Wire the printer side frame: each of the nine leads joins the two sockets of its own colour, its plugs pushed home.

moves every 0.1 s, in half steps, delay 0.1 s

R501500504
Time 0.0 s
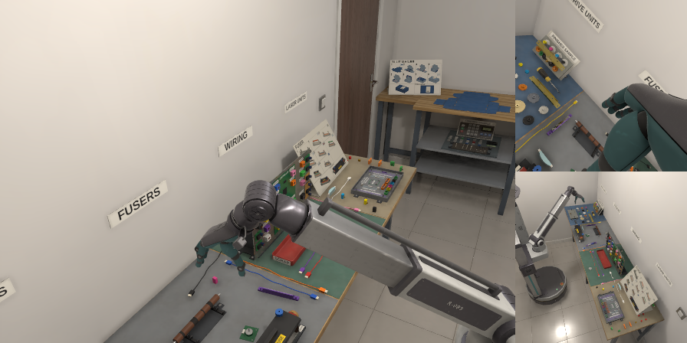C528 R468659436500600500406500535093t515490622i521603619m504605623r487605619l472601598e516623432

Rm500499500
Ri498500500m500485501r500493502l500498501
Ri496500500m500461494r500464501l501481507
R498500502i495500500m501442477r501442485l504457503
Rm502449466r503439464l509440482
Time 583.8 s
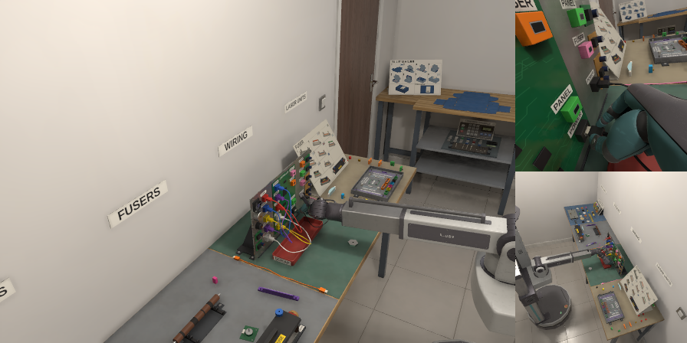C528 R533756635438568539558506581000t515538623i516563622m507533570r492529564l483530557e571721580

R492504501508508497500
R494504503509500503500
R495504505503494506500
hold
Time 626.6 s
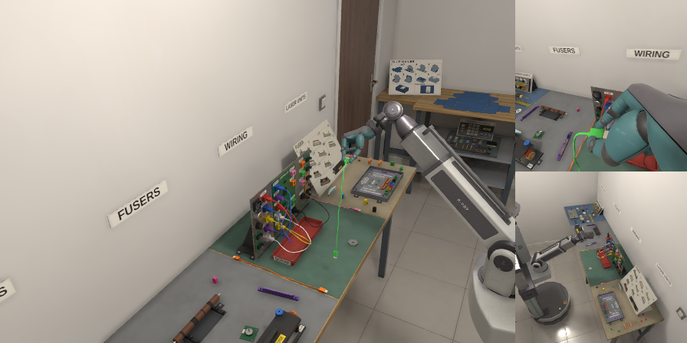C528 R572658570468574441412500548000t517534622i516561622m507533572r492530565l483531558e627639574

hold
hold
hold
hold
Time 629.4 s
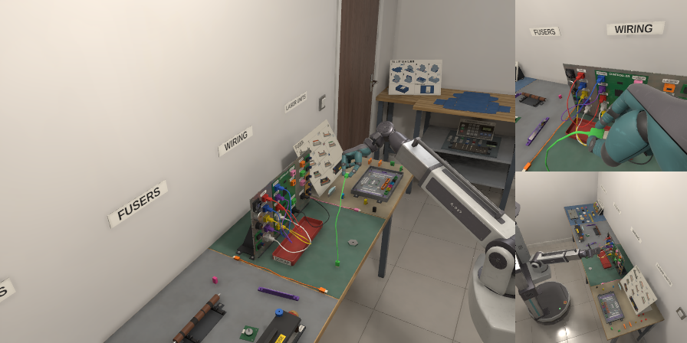C528 R579691601469574440411500546000t517535622i516561622m507533571r492529565l483531558e632665599

R512578567502498500500t501516493i503484495r500500498
R514580567502496500500m500500499
R516580566502496500500t501516494
R518580566502496498500
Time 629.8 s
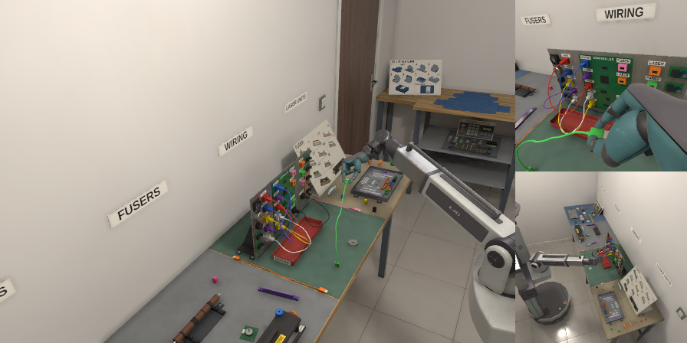C528 R582708616471574440410500543000t517535622i517561622m507533571r492529565l483530557e634678613

R518580564502494498500
R517580562502494500500
R515580558502494500500
R514580552502494498500
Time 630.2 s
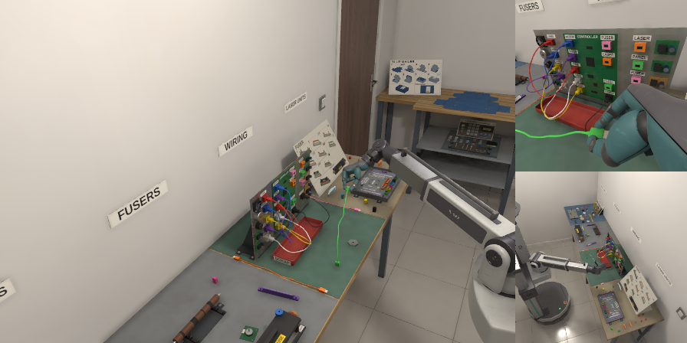C528 R587728631474575439408500538000t517535622i517560622m507533570r492529564l483530557e637696631

R510580545504494497500
R509580539504496499500
R508580535502496500500
R508580531502494498500
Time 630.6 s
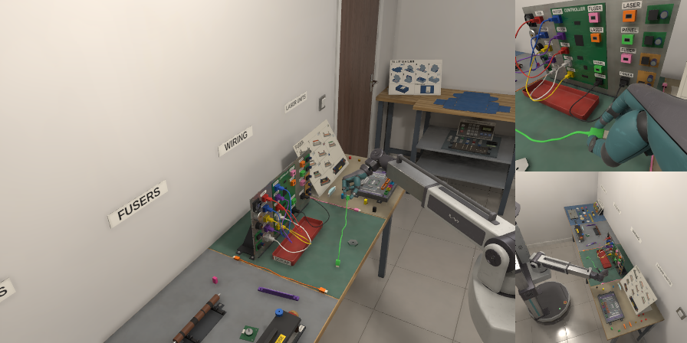C528 R590746640477575438406500535000t517535622i517560622m507533570r492529564l483530557e638711641

R505574530502494498500
R505566530502494500500
R503558526502496500500
R500552524502496500500
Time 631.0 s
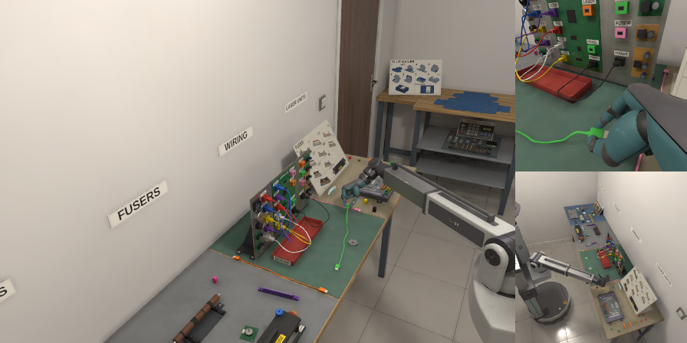C528 R591761646480576438405500531000t517535622i517560622m507533570r492529564l483530557e638723648

R500546520502496498500
R499540518502496498500t501515495i501486496l500501500
R498532511t502513496i501488497
R498520502t501508497i501493498
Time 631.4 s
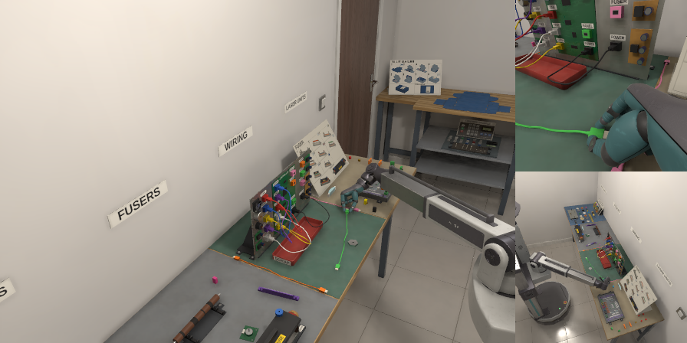C528 R592769650482576438404501528000t517535622i516561622m507533570r492529564l483531557e637729652

R498510498t500502499i501497499r500499500l500499500
Rt499499500i501500500r500500501
R498502498
Rt498498500i501500500
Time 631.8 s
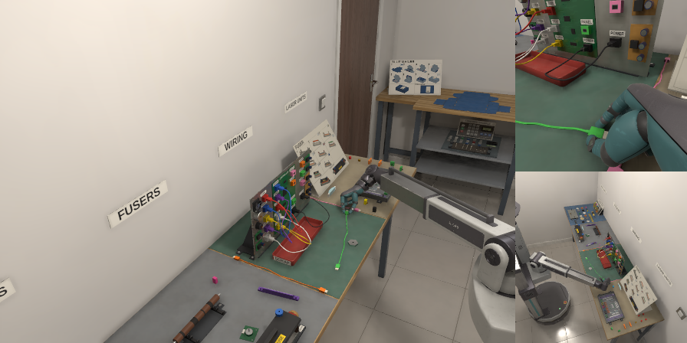C528 R592771650482577438404500528000t519535622i517563622m507533570r493529565l482530557e637732653

Rt499498500i500500499
Rt499495500i500502500
Rt497491500i499506500m500500504r500500503l501500504
Rt496488500i498510501m500501506l500501508
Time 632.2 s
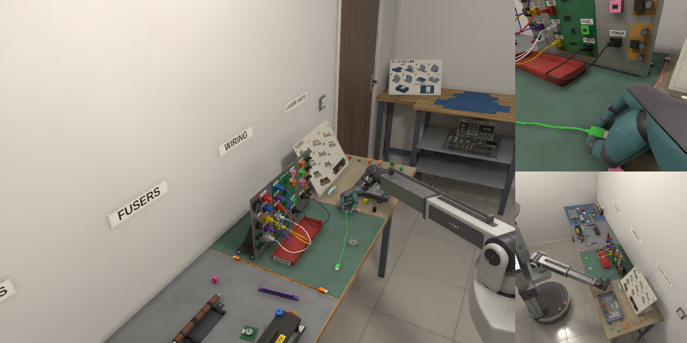C528 R592771650482577438404500528000t519533621i517564622m507533570r492529565l482530557e637732653

Rt496488501i498512501m500502511r499501510l500501506
Rt496490501i498512501m500501505l500502509
Rt498497501i499503501m499503510r499502508l500502508
Rt499504500i500498500
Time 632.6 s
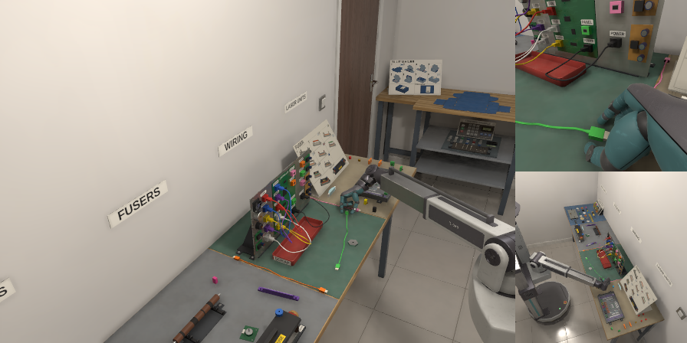C528 R592770650482577438404500528015t517524621i516573623m507534581r492530576l482532568e637731653

R498504500500500500500t499511498i500489498m500501503r500500499l500500501
Rt499515496i501484497m500498496r500499496l501499496
R498502498t499510497i501490498m500498496
R498486498t500507498i501491498m500498496r500499496l502500496
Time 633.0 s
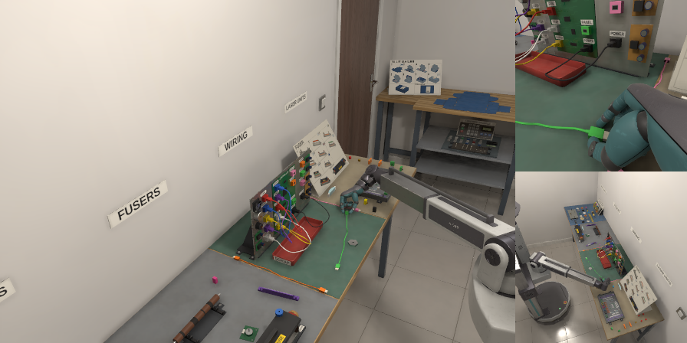C528 R591771650482577438404500528000t516535619i516563622m506534582r492530575l483531566e637732653

R498466498t499494502i499508501m500502505r500501503l500501505
R500442500t500500501i500503501m500501503r500501501l500501504
R502426498500504500500m500500497r500499496l500500499
R511430492500516500500t500503499i500496499m500498496r500499496l501499496
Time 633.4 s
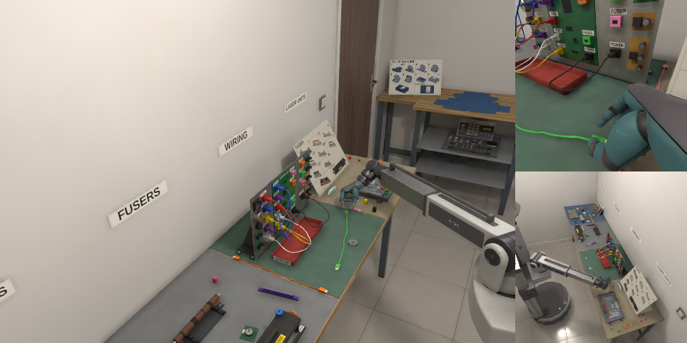C528 R592762650482577438404500528003t515533620i516567622m506535585r492531577l483532568e637725653

R520438486500528500500t499493501i499502500m500501503r500500502l499501502
R523448484500534500500t499492502m500501503r500501503l500500504
R523456484500536500500i499503501m500501503r500501503
R521464484500538500500i499502501m500501502r500501501l500501502
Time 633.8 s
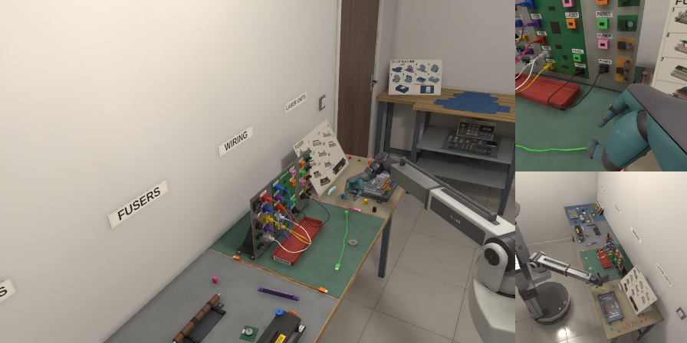C528 R596747647468577445414500551009t515528622i515568623m506535584r492531577l482531569e646711639

R517472483500538500500l500501502
R511478484500538500500
R508484486500538500500
R502490489500530500500
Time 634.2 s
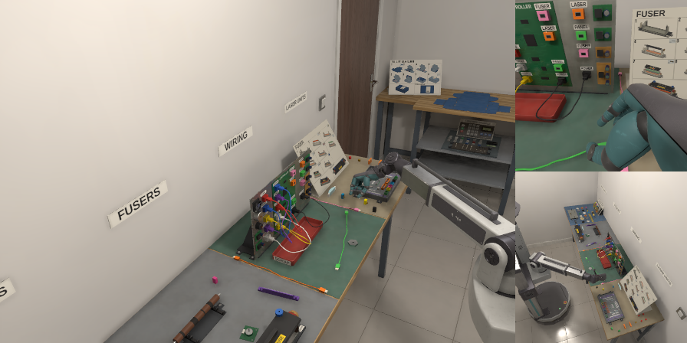C528 R599742644453577456432500573011t515526622i515569623m506536586r492532578l482532570e652707624

R499496494
hold
R498500500500500500500
R498500498500504500500
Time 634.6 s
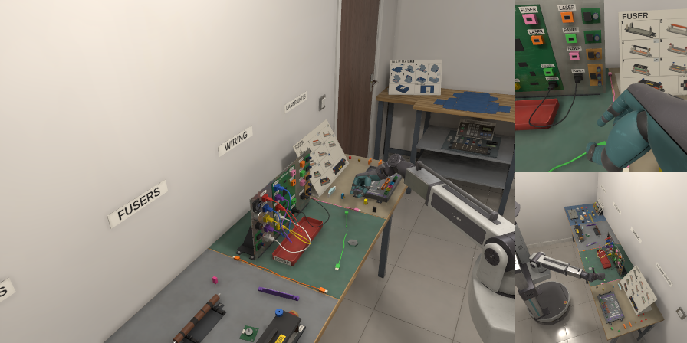C528 R599742644450577459437500578011t515526622i515569623m506536586r492532578l482532570e652707621

R497500496500512500500
R499498494500518500500
R499498492500524500500
R499498492500526500500
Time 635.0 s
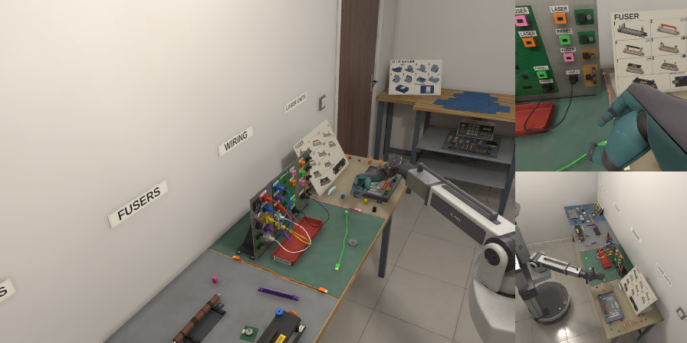C528 R599741643446577464445500584011t515526622i515569623m506536586r492532578l482532570e652707617

R497498492500524500500
R497498492500528500500
R496500491502534500500
R496500489502536500500
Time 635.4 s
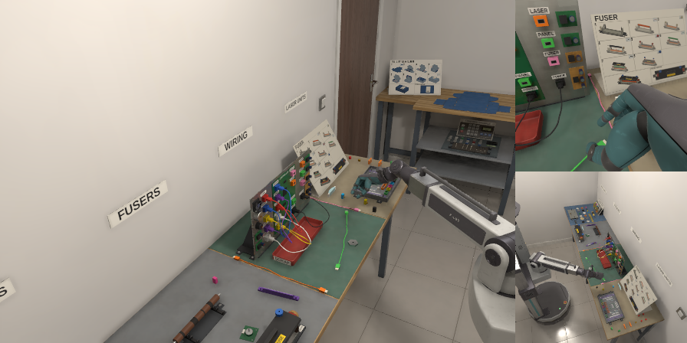C528 R599741642440576476464500593011t515526622i515569623m506536586r492532578l482532570e651706607

R494500489500536500500
R494500489500538500500
R494500489500538500500
R492500489500538500500
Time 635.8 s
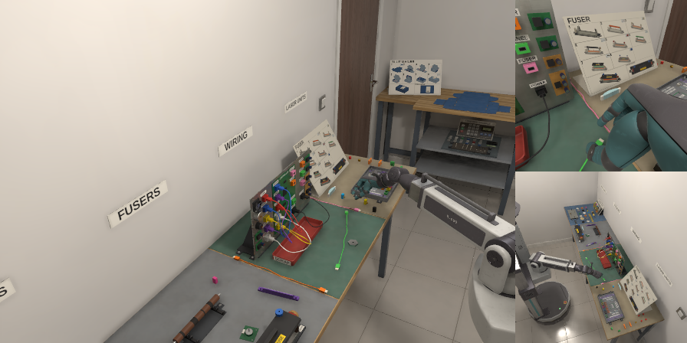C528 R598741640436576494491500600011t515526622i515569623m506536586r492532578l482532570e647706595

R492502491500538498500
R494502491500538498500
R494500489500538500500
R492500489500538500500
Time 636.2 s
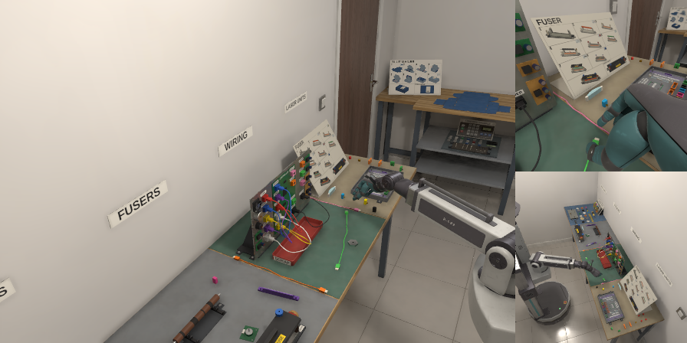C528 R597741638437577514523500597011t515526622i515569623m506536586r492532578l482532570e638706583

R492502491500540500500
R492502491500540500500
R492500491500538500500
R492500491500538500500
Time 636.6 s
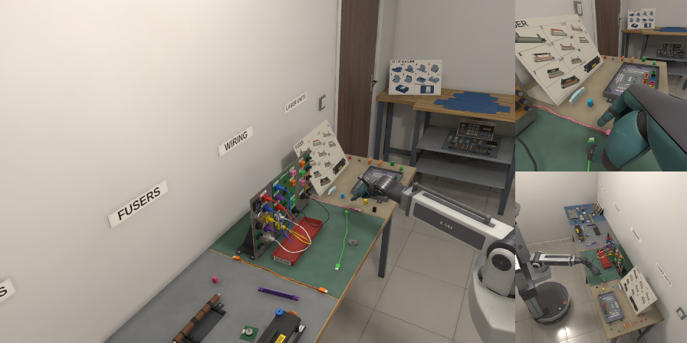C528 R596741637444576532550500587011t515526622i515569623m506536586r492532578l482532570e629707576

R492500491500538500500
R490500492500538500500
R490500492500538498500
R490502492500538498500
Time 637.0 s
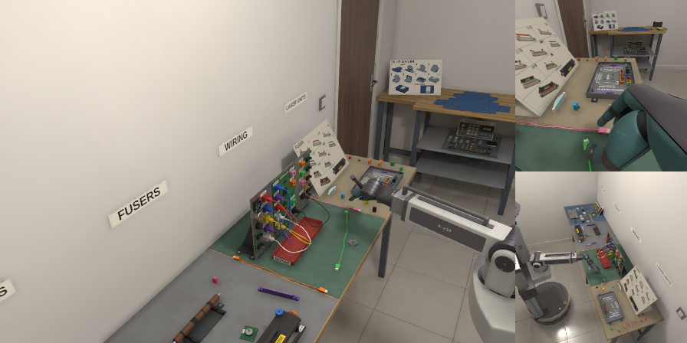C528 R595741635455576546572500569011t515526622i515569623m506536586r492532578l482532570e617706573

R490504492500538500500
R491508494500538500500
R489510496498538500500
R487514496498538500500
